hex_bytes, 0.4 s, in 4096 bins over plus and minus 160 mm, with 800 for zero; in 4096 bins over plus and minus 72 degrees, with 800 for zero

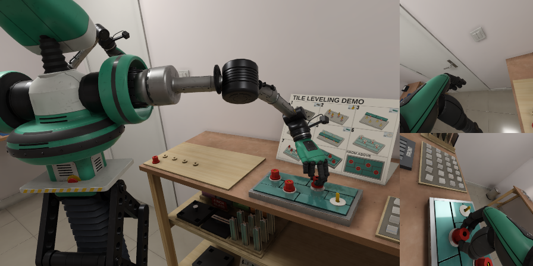R 323 494 806, 0 100 0, 19 0 -98, 19, tips 14 29 124, 25 64 126, 6 61 124, -10 43 56, -22 42 51. L -381 118 1342, 0 100 0, -18 0 -98, 96, tips 15 12 123, 21 -106 124, 4 -106 125, -13 -107 122, -28 -104 102. Base. Camera 1412, -4 33 94, 99 13 0

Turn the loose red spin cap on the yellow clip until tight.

8018057E87FF807A6ECE47CE75D82881888382280483B8198017EF802800800800800800800800800800000800800800800800800800800800800800800800800800800800800
